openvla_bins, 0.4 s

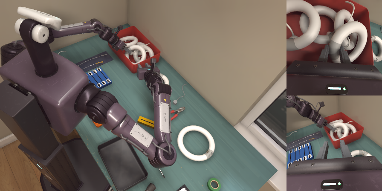R -2 -165 1253, -28 -51 81, 96 -12 26, 34. L -100 -296 1506, 60 36 71, 54 47 -70, 29. Base. Camera 1134, 8 -58 -81

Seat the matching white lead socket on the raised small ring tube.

128 128 128 128 128 128 78 128 127 129 128 128 128 3 128 128 128
